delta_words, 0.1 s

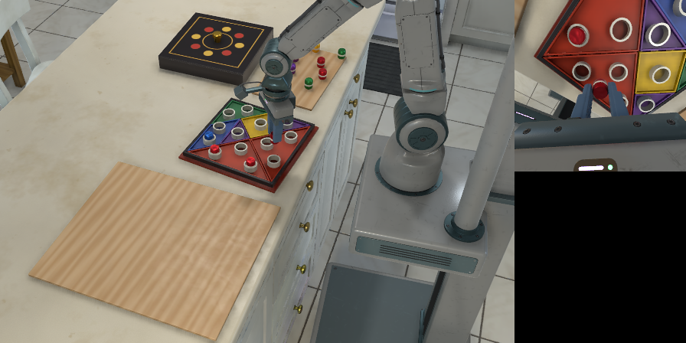R 43 1015 1188, -1 100 1, -35 -1 94, 23. Base. Camera 1096, 0 69 72, 100 0 0

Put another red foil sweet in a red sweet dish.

R left 2 down 6 near 31 tipaway 0 close 3 B500500500
